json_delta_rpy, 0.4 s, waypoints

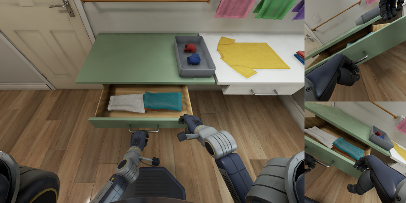R 339 -145 808, 7 20 -98, 100 0 7, 57, tips 15 11 124, 21 82 125, 4 83 125, -12 83 121, -28 85 109. L 329 33 699, 32 -22 -92, -95 0 -32, 2, tips 15 -38 124, 21 -56 126, 4 -54 125, -13 -57 121, -27 -58 109. Base. Head 0 55. Camera 102 -1 1380, 57 0 -82, 0 -100 0

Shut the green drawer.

{"right": {"position": {"x": 0.2, "y": 0.0, "z": -0.2}, "thumb": {"thumb_x": 0.1, "thumb_y": 0.1, "thumb_z": 0.0}, "index": {"index_x": -0.1, "index_y": -0.5, "index_z": 0.0}, "middle": {"middle_x": 0.1, "middle_y": -0.7, "middle_z": 0.0}, "ring": {"ring_x": 0.0, "ring_y": 0.2, "ring_z": 0.0}, "little": {"little_x": 0.1, "little_y": 0.0, "little_z": 0.0}}, "left": {"position": {"x": 40.8, "y": -0.3, "z": 0.4}, "rotation": {"roll": 0.5, "pitch": 1.8, "yaw": 0.1}, "grip": 0.04, "thumb": {"thumb_x": 0.1, "thumb_y": 0.2, "thumb_z": 0.1}, "index": {"index_x": -0.1, "index_y": -0.6, "index_z": 0.0}, "middle": {"middle_x": 0.0, "middle_y": -4.8, "middle_z": 1.8}, "little": {"little_x": -0.1, "little_y": 0.1, "little_z": 0.0}}, "base": {"forward": -0.2, "left": 0.0, "turn_left": 0.0}}
